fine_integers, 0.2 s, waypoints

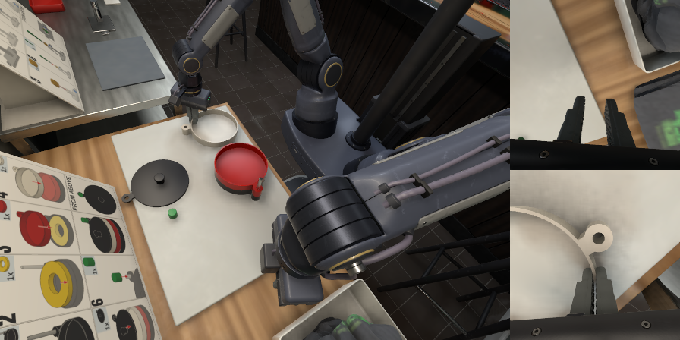R 447 -319 30, 0 0 -100, 72 -69 0, 2. L 508 243 202, 0 0 -100, 46 89 0, 22. Base. Camera 641 274 631, -38 -44 -81, -86 49 13
44710,-31892,2957,-28895,-12322,36,232,50782,24341,20164,-7349,-30522,36,2212,0,0,0

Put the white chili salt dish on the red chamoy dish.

44759,-31823,3579,-28889,-12321,17,16,50782,24346,20164,-7350,-30520,25,2212,28,-5,-5
